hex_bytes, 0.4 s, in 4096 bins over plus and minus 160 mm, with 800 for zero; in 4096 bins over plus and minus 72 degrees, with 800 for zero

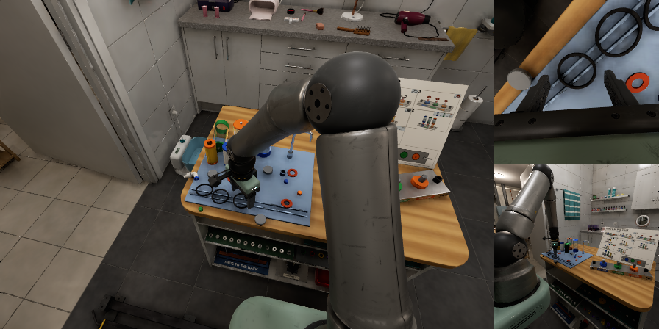R -15 668 426, -1 100 0, -61 0 79, 75. Base. Camera 713, 0 77 64, 100 0 0

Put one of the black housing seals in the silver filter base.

8028018B3800800800517800800800
